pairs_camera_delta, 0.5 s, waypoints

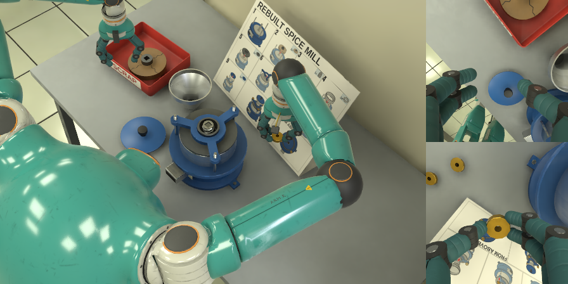R 166 -16 1498, -1 57 82, -96 -23 15, 20, tips 0 -20 145, 12 17 146, -12 19 146. L -248 -227 1591, -1 57 82, 100 -5 5, 49, tips 0 34 145, 12 -32 147, -12 -32 146. Base. Camera 1382, 1 -57 -82

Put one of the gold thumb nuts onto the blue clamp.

R: position x=-49 y=-78 z=-7 rotation rx=+0.9 ry=-36.3 rz=-51.9 grip=-14 thumb thumb_x=+0 thumb_y=+13 thumb_z=-4 index index_x=+0 index_y=-9 index_z=-3 middle middle_x=+0 middle_y=-10 middle_z=-3 | L: position x=-1 y=+0 z=+0 rotation rx=-0.1 ry=+0.2 rz=+0.6 grip=+1 thumb thumb_x=+0 thumb_y=+0 thumb_z=+0 index index_x=+0 index_y=+0 index_z=-1 middle middle_x=+0 middle_y=+0 middle_z=+0 | base forward=+0 left=+0 turn_left=+0.0
